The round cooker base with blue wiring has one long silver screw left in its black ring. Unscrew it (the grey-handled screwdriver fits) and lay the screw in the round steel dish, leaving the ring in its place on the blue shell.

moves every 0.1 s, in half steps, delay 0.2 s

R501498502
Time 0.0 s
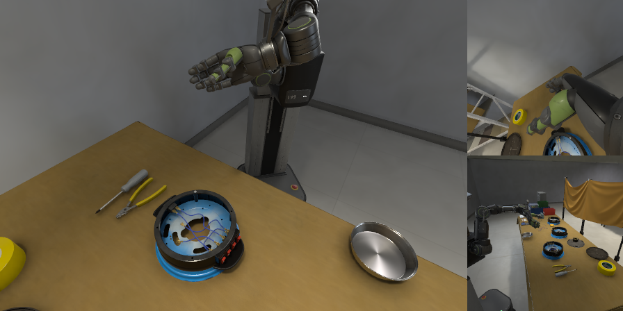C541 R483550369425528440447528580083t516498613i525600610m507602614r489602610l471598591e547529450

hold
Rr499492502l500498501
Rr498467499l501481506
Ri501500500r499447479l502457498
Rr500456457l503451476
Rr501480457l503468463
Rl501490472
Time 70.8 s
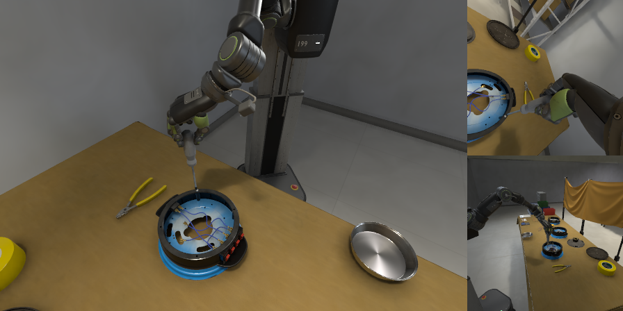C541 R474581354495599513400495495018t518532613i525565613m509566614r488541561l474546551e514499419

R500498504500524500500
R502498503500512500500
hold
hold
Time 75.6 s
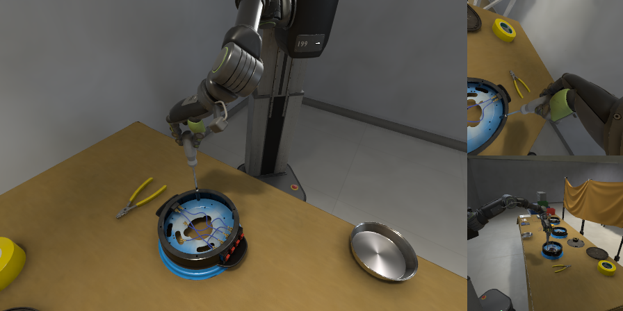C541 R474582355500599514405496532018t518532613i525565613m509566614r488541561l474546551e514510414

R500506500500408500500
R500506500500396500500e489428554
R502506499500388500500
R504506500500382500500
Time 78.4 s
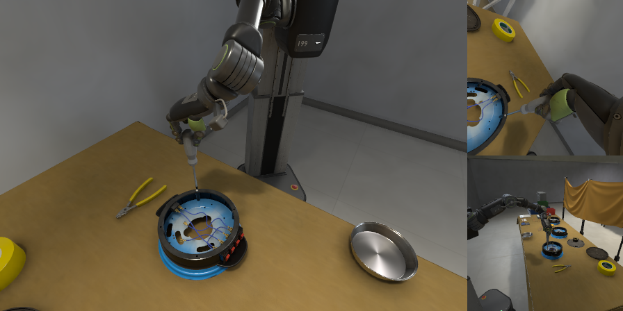C541 R474581355501599515405496532018t518532613i525565613m509566614r488541561l474546551e514509414

hold
R501498502
R501502502
R501506502
R499510503500494500500
R501508502500470500500e491472515
R501506502500440500500
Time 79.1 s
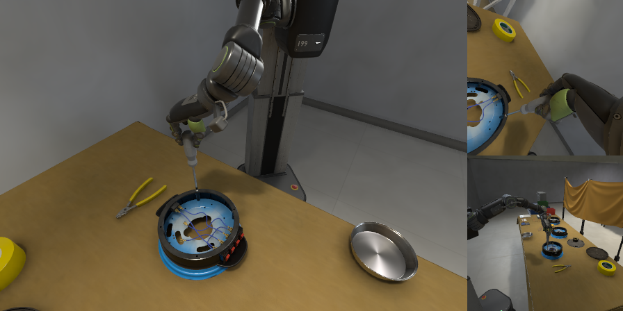C541 R474581355501599514405496532018t518532613i525565613m509566614r488541561l474546551e514510413

R502506499500414500500
R500506500500400500500
R502506499500390500500e478434559
R504506500500384500500
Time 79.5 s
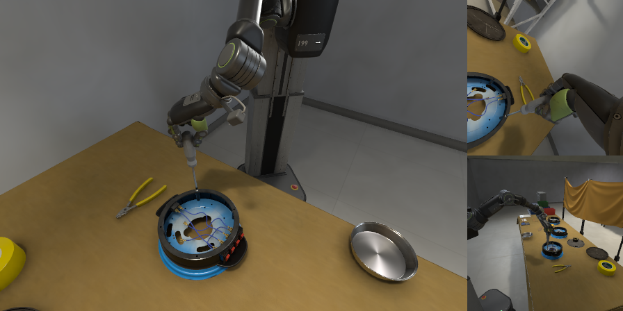C541 R473582354495599513400495498018t518532613i525565613m509566614r488541561l474546551e513501419

R506506501502380499500e459458559
R506506501502382499500
R506506501500398500500
R504506502500414500500
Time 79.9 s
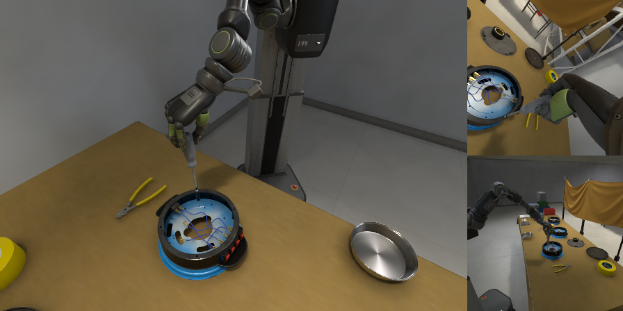C541 R473582353488599508422495438018t518532613i525565613m509566614r488541561l474546551e507489430

R504502502500438500500e398536555
R503496501500466500500
R503492501500504500500
R503490501500542500500
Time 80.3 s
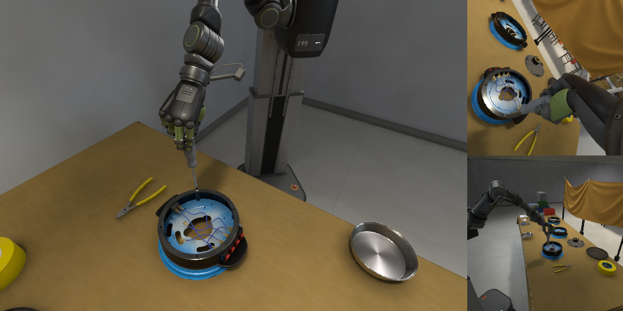C541 R474582353486599499480496402018t518532613i525565613m509566614r488541561l474546551e490491441

R506490501500568500500
R503494501498586501500
R498496501498600501500
R495500503500610500500
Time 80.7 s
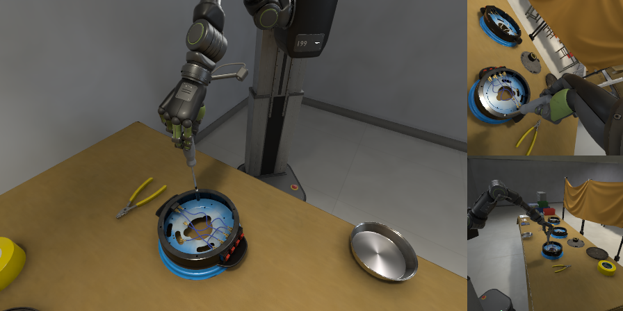C541 R474581353486599502461496408018t518532613i525565613m509566614r488541561l474546551e496488438

R498498504500614500500
R502498506500614500500e539556435
R504498507500612500500
R504498507500596500500
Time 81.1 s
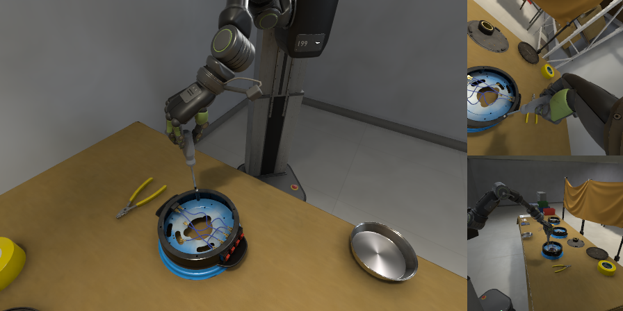C541 R473580354489599509415496448018t518532613i525565613m509566614r488541561l474546551e507492427

R502500506502572499500
R500500504500544500500
R500498504500526500500
R502496503500514500500
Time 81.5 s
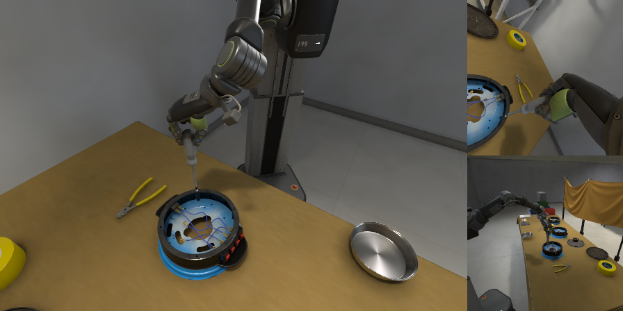C541 R474581354498599514402496520018t518532613i525565613m509566614r488541561l474546551e512505416

R500496504
hold
hold
hold
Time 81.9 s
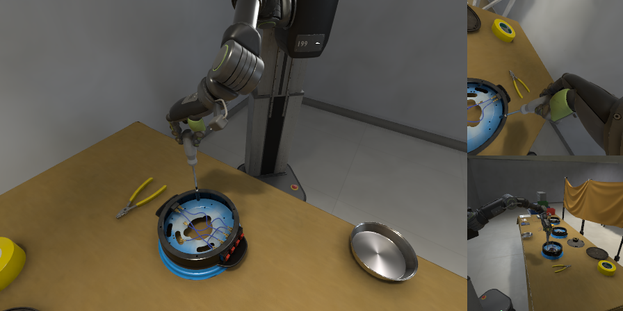C541 R474581355500599514406496533018t518532613i525565613m509566614r488541561l474546551e512510414

hold
R501498502
R501502502
R501508502
R502510503500494500500
R501506502500468500500
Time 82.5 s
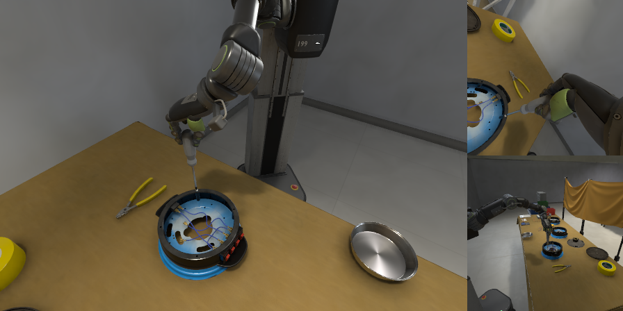C541 R474581355500599514405496532018t518532613i525565613m509566614r488541561l474546551e512510414

R501506502500440500500e499442529
R500506500500414500500
R500506500500400500500
R502506499500390500500e475434558
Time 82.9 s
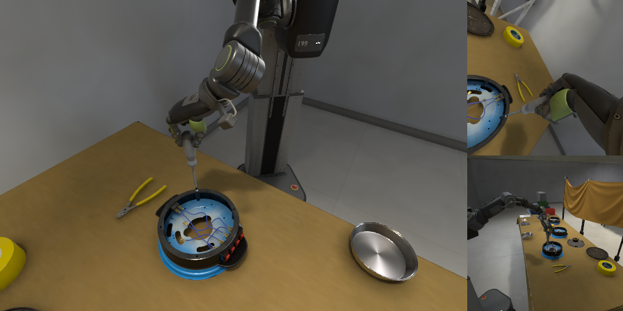C541 R473582354498599514401496514018t518532613i525565613m509566614r488541561l474546551e511505417

R503506498500384500500
R506506501500382500500
R507506503502382499500e440478559
R507506503500398500500
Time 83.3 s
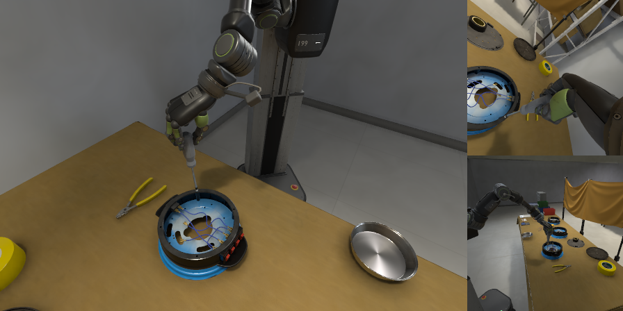C541 R473582354490599510411495455018t518532613i525565613m509566614r488541561l474546551e507491428

R504506502500416500500
R503502501500440500500
R503496501500466500500
R501492502501500502500
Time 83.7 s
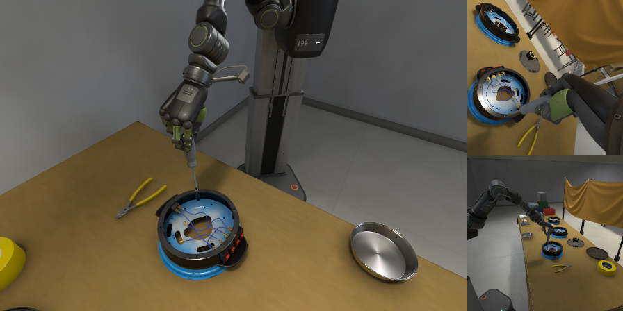C541 R474582353486599501464495407018t518532613i525565613m509566614r488541561l474546551e494489439

R501490502501538502500
R503490501501564502500
R506494501498584501500e595482444
R501496502498598501500
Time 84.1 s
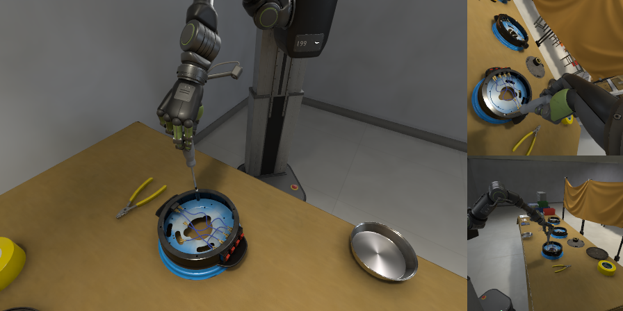C541 R473581353486599500474496403018t518532613i525565613m509566614r488541561l474546551e492490441

R498498504498610501500
R498498504499614498500e546540438
R499500506500612500500
R502498506500612500500
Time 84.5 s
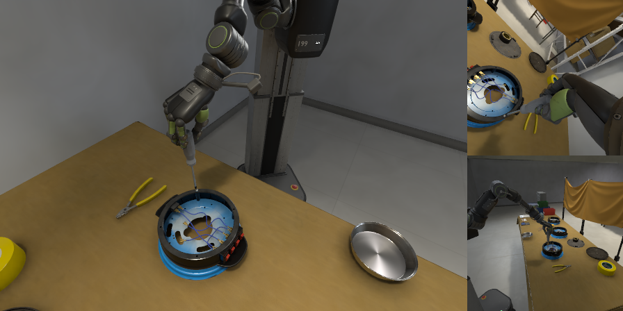C541 R474580354487599507428496431018t518532613i525565613m509566614r488541561l474546551e507489430

R503498505500600500500
R503500505499574498500
R502500506502548499500
R500498507502528499500
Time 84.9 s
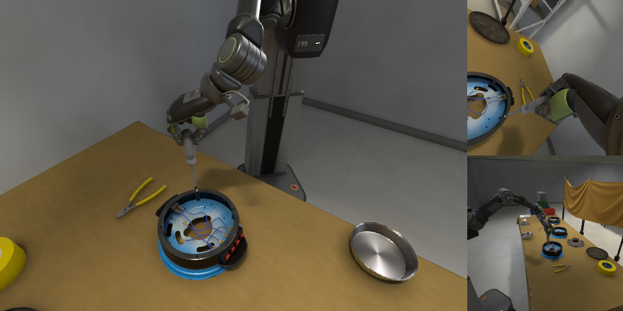C541 R474580354496599513400495508018t518532613i525565613m509566614r488541561l474546551e513502418

R500496504500514500500
hold
hold
hold
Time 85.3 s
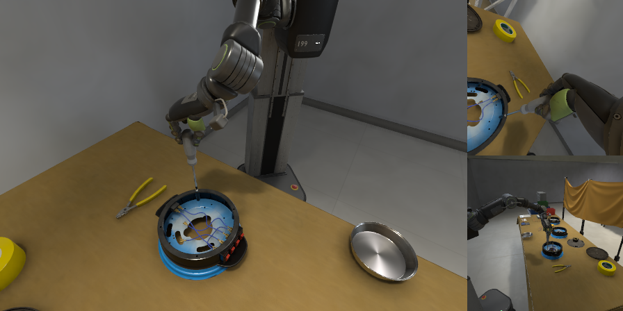C541 R474581355501599514405496532018t518532613i525565613m509566614r488541561l474546551e512509414

R501500502
R501502502
R501506502
R501510502500496500500
R501508502500470500500e505472511
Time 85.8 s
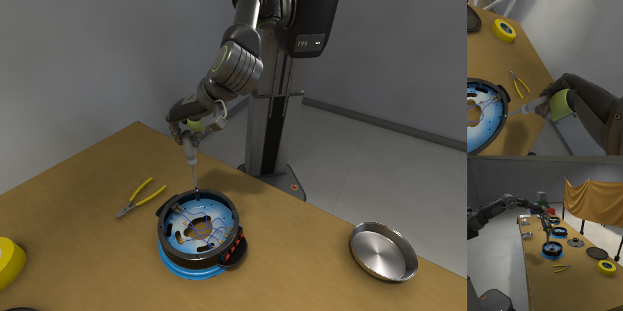C541 R474581355500599514405496532018t518532613i525565613m509566614r488541561l474546551e512509414

R503506501500440500500e504442528
R502506499500414500500
R502506499500400500500
R502506499500390500500e478434559
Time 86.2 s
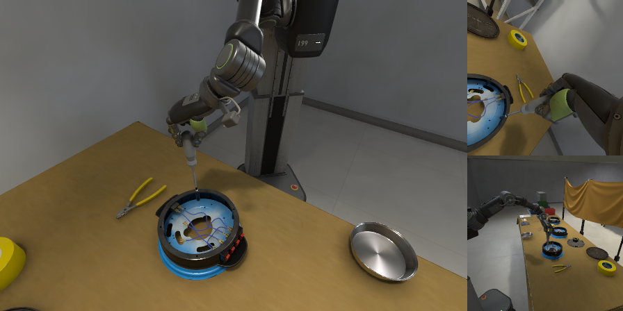C541 R473582354496599514400496507018t518532613i525565613m509566614r488541561l474546551e513504416

R502506499500382500500
R506506501500380500500e461458558
R508506502502382499500
R507506503501398502500
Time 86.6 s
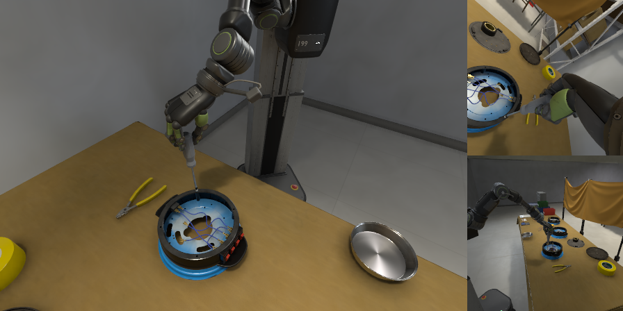C541 R473582353489599509416495446018t518532613i525565613m509566614r488541561l474546551e509491427

R504506502500416500500
R504502502500440500500
R503496501500466500500
R501492502500500500500
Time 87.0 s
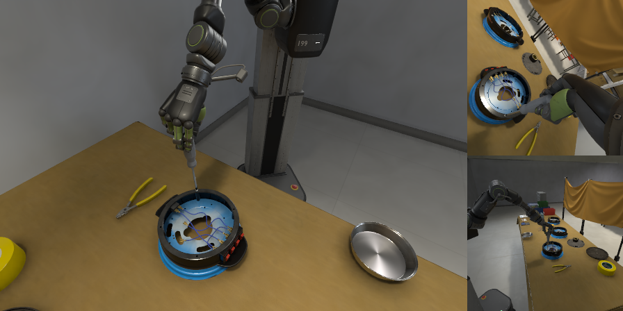C541 R474582353486599500470496405018t518532613i525565613m509566614r488541561l474546551e495489438

R503490501500538500500
R503490501500566500500
R503494501501584502500
R499496503500600500500
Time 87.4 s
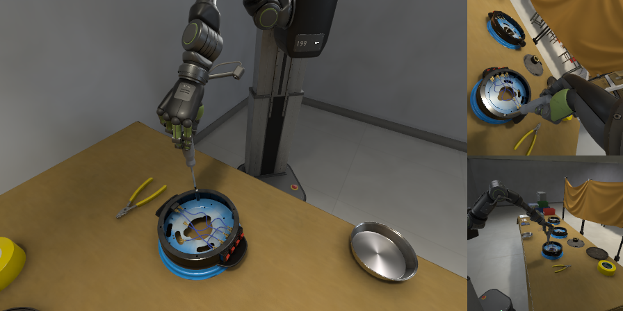C541 R473581353487599500474496404018t518532613i525565613m509566614r488541561l474546551e492490441

R498500504500610500500
R498498504498614501500
R500498504500612500500
R503498505500612500500
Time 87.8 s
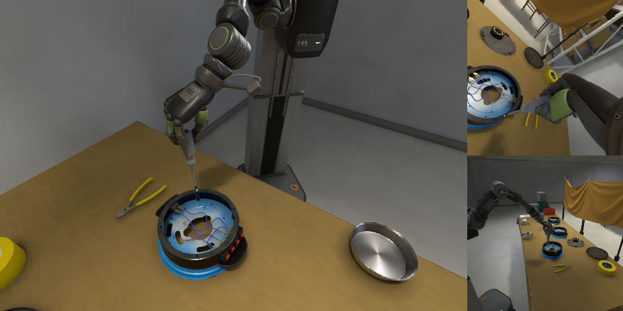C541 R473580354490599509416496446018t518532613i525565613m509566614r488541561l474546551e507489430

R504500507500600500500
R502500506500574500500
R502498506500546500500
R500496507500528500500
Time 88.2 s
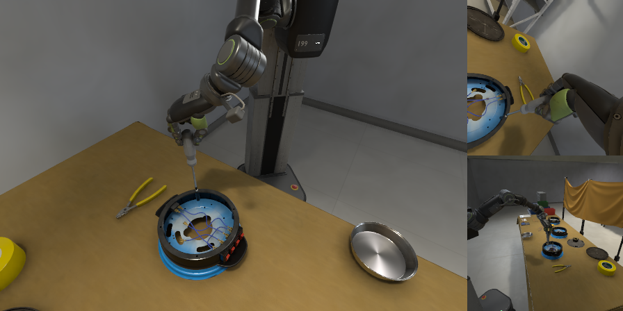C541 R474580354497599513400496508018t518532613i525565613m509566614r488541561l474546551e512502418

R502496506500514500500
hold
R501498502
R501498502500500500500
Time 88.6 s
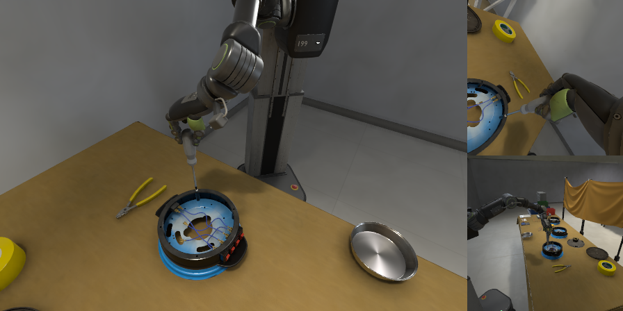C541 R474580355500599514405496532018t518532613i525565613m509566614r488541561l474546551e512508415

hold
hold
R501500502
R501502502
R501506502
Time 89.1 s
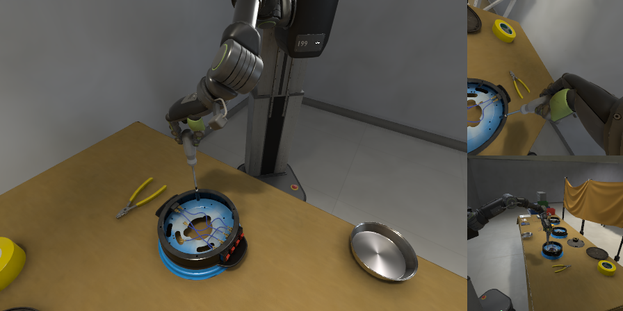C541 R474581355501599514405496532018t518532613i525565613m509566614r488541561l474546551e512509414

R501510502500496500500
R501510502500470500500
R500510500500440500500e501444528
R500510500502412499500e496426543
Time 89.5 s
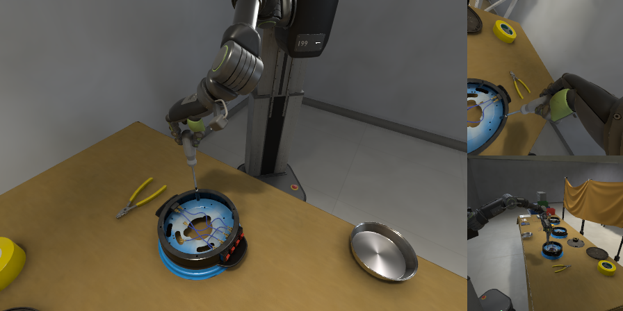C541 R474581355500599514405496530018t518532613i525565613m509566614r488541561l474546551e512509414

R500510500503400501500
R502510499501390502500
R503510498500384500500
R506510501502380499500e454460562
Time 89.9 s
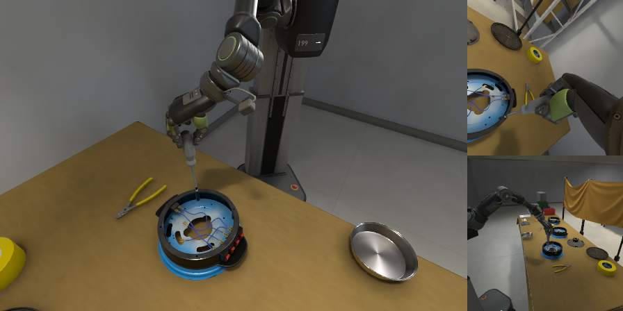C541 R473581354492599512404495473018t518532613i525565613m509566614r488541561l474546551e511497422

R507510503502382499500e444478557
R507510503500398500500
R506510501500416500500
R503506501501438502500
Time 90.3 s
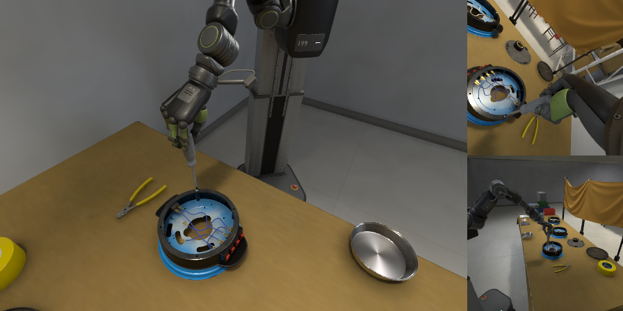C541 R474581353486599503451496413018t518532613i525565613m509566614r488541561l474546551e502489434

R501500502501466502500
R501496502500502500500
R501494502500538500500
R503494501500564500500
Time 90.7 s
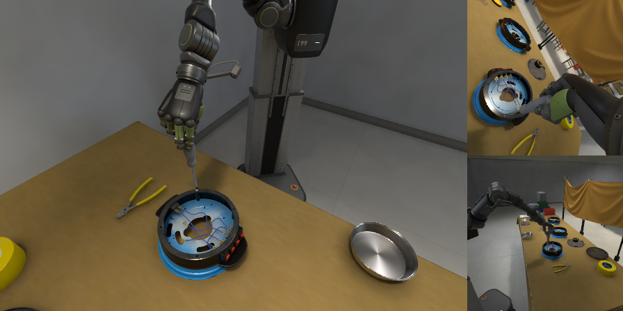C541 R474581353486599498484496401018t518532613i525565613m509566614r488541561l474546551e487492443

R503494501501584502500e593484446
R499494503500600500500
R499496503500608500500
R498498504500612500500
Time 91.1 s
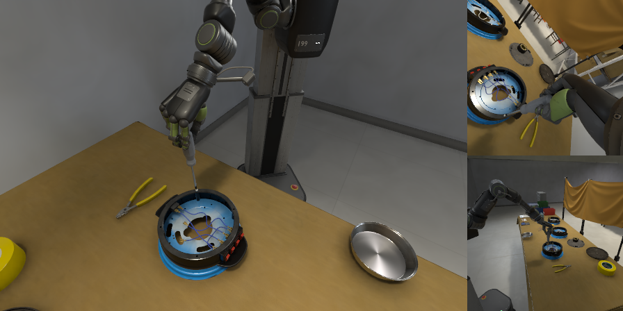C541 R474580353486599505442496419018t518532613i525565613m509566614r488541561l474546551e501488436

R500500504500614500500e538556433
R502500506500612500500
R506498506500598500500
R503498505500574500500
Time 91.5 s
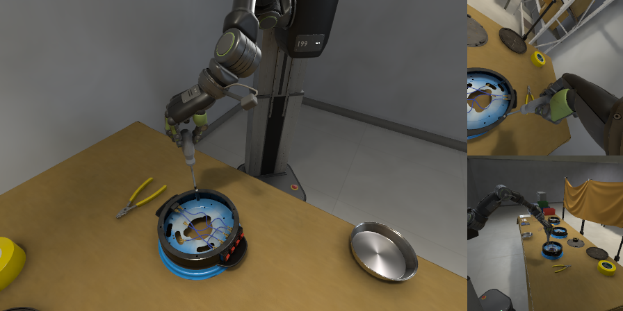C541 R473580354494599512402496482018t518532613i525565613m509566614r488541561l474546551e511494424

R502498506500546500500
R499498506500528500500
R500498504500514500500
hold
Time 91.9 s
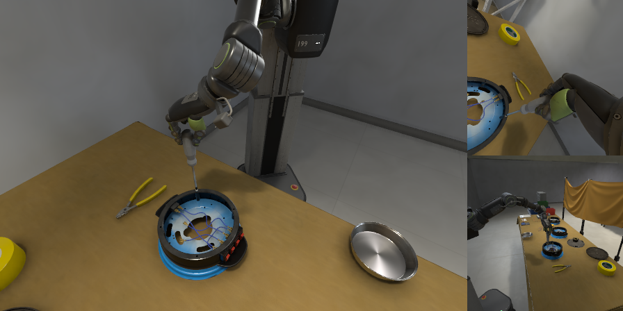C541 R474581354500599514403496526018t518532613i525565613m509566614r488541561l474546551e513507415

hold
R501496502500500500500
hold
hold
hold
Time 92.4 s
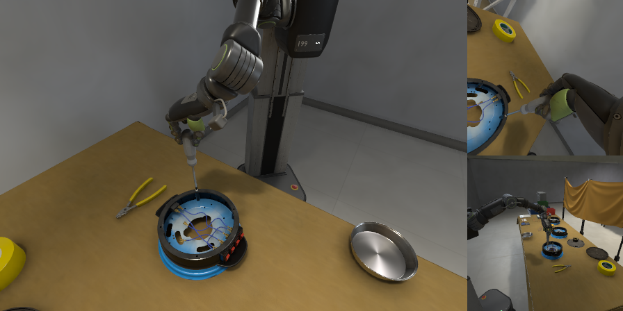C541 R474581355501599514405496532018t518532613i525565613m509566614r488541561l474546551e513509414

R500500504
R500502504
R499506503
R501510502500496500500
R501508502500470500500
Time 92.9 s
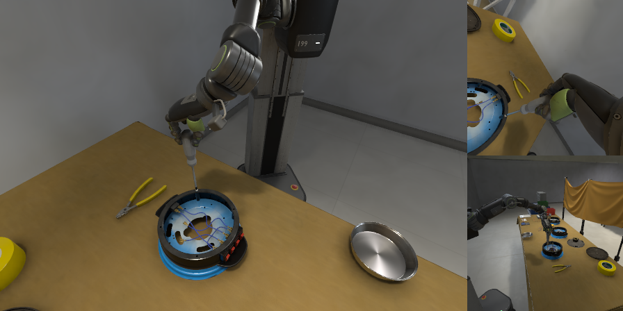C541 R473581355501599514405496532018t518532613i525565613m509566614r488541561l474546551e512509414

R503506501500440500500e504442528
R502506499500414500500
R502506499500400500500
R502506499500390500500
